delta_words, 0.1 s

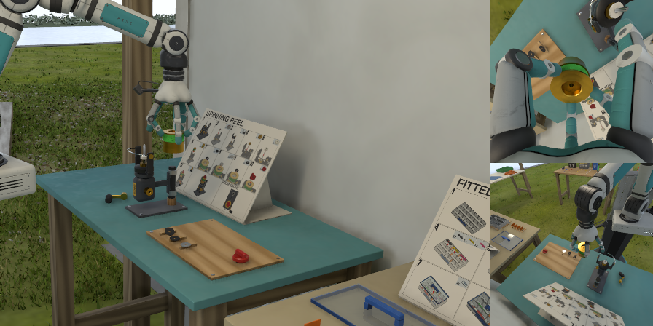R -184 396 1764, 0 100 -1, 84 0 55, 59, tips 0 -36 139, 89 -29 145, 22 31 142, -22 31 142, -89 -29 146. Camera 655, 1 26 97, 100 -4 0

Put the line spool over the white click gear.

R left 39 up 5 away 34 tipaway 0 close 14t500504499i500500500m497496498r502496499l499500499
